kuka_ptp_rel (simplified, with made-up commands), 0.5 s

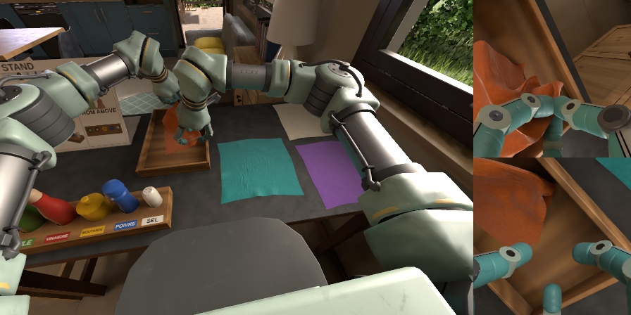R joints 95 12 -86 92 -127 94 40, 548 57 99, 27 23 -93, -93 -18 -32, 41, tips 0 -29 147, 25 14 146, -25 14 146. L joints 96 16 -90 56 -125 79 21, 755 112 115, 51 -10 -86, 86 5 50, 0, tips 0 8 146, 6 -1 145, -9 -5 146. Torso joints 237. Base. Head -10 48. Camera 105 -13 471, 65 -12 -75, -17 -98 0

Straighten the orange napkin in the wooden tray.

R: GRIP(41.3)
L: PTP_REL {A1 -2.35, A2 -1.33, A3 0.78, A4 -0.64, A5 -1.25, A6 -3.33, A7 3.00}
L: GRIP(0.0)
